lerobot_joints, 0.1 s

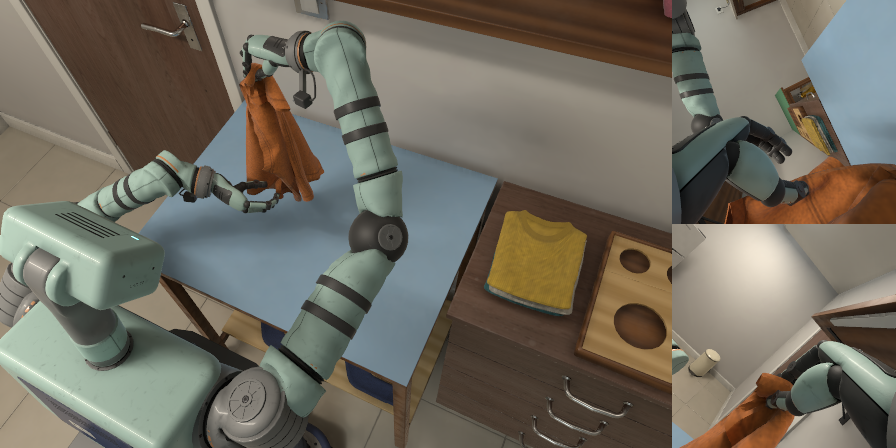R joints 103 34 -35 59 145 -83 -12, 548 47 492, 0 57 -82, 1 82 57, 0, tips 12 30 105, 18 42 105, 3 44 107. L joints 47 44 -26 126 88 -60 -60, 480 30 235, 80 -44 -41, 49 87 0, 33, tips 13 -16 104, 17 -62 105, 4 -62 105. Torso joints 219. Base. Camera -14 -481 1125, 45 32 -83, 46 -88 -10
{"right_j1.pos": 103.0, "right_j2.pos": 34.1, "right_j3.pos": -35.1, "right_j4.pos": 59.3, "right_j5.pos": 144.6, "right_j6.pos": -83.2, "right_j7.pos": -12.3, "right_grip.pos": 0, "right_thumb_x.pos": 11.7, "right_thumb_y.pos": 29.6, "right_thumb_z.pos": 105.5, "right_index_x.pos": 18.5, "right_index_y.pos": 41.6, "right_index_z.pos": 105.4, "right_middle_x.pos": 3.4, "right_middle_y.pos": 43.6, "right_middle_z.pos": 107.3, "left_j1.pos": 47.1, "left_j2.pos": 44.4, "left_j3.pos": -26.2, "left_j4.pos": 125.5, "left_j5.pos": 87.5, "left_j6.pos": -59.7, "left_j7.pos": -60.1, "left_grip.pos": 42, "left_thumb_x.pos": 12.9, "left_thumb_y.pos": -16.2, "left_thumb_z.pos": 104.4, "left_index_x.pos": 17.4, "left_index_y.pos": -62.4, "left_index_z.pos": 105.3, "left_middle_x.pos": 3.7, "left_middle_y.pos": -62.2, "left_middle_z.pos": 105.1, "t1.pos": 219.2, "forward.pos": 0.0, "left.pos": 0.0, "turn_left.pos": 0.0}

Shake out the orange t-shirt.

{"right_j1.pos": 103.0, "right_j2.pos": 34.1, "right_j3.pos": -35.0, "right_j4.pos": 59.2, "right_j5.pos": 144.6, "right_j6.pos": -83.3, "right_j7.pos": -12.4, "right_grip.pos": 0, "right_thumb_x.pos": 17.9, "right_thumb_y.pos": 69.7, "right_thumb_z.pos": 81.9, "right_index_x.pos": 13.2, "right_index_y.pos": 15.5, "right_index_z.pos": 88.6, "right_middle_x.pos": 4.6, "right_middle_y.pos": 26.5, "right_middle_z.pos": 96.9, "left_j1.pos": 48.0, "left_j2.pos": 41.7, "left_j3.pos": -27.6, "left_j4.pos": 122.1, "left_j5.pos": 85.0, "left_j6.pos": -58.8, "left_j7.pos": -61.3, "left_grip.pos": 42, "left_thumb_x.pos": 12.9, "left_thumb_y.pos": -15.7, "left_thumb_z.pos": 104.7, "left_index_x.pos": 17.4, "left_index_y.pos": -62.5, "left_index_z.pos": 105.3, "left_middle_x.pos": 3.7, "left_middle_y.pos": -62.8, "left_middle_z.pos": 105.3, "t1.pos": 219.2, "forward.pos": 0.2, "left.pos": -0.1, "turn_left.pos": 0.0}
